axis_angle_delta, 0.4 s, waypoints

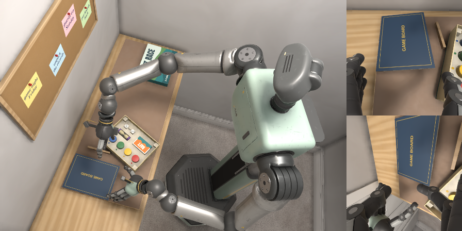R 670 -26 198, 16 57 -81, -21 -78 -59, 43, tips 0 -31 145, 23 96 135, 0 29 146, -23 102 129. L 596 105 117, 64 -30 -71, -43 -90 -1, 126, tips 0 75 145, 23 -74 147, 0 -74 147, -23 -74 146. Base. Camera 552 391 1408, -16 -43 -89, -99 9 14

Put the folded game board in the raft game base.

right position: -0.2 -0.2 0.1; rotation: 0.42 -0.63 0.65 0.1; gripper: 4.3; thumb: 0.0 0.0 0.0; index: 0.0 0.4 -0.4; middle: 0.0 0.0 0.0; ring: 0.0 0.0 0.0
left position: -0.3 -0.2 0.1; rotation: 0.87 -0.38 -0.31 0.1; thumb: 0.0 0.1 0.0; index: 0.0 0.0 0.0; middle: 0.0 0.0 0.0; ring: 0.0 0.0 0.0
base: 3.7 3.4 -4.6
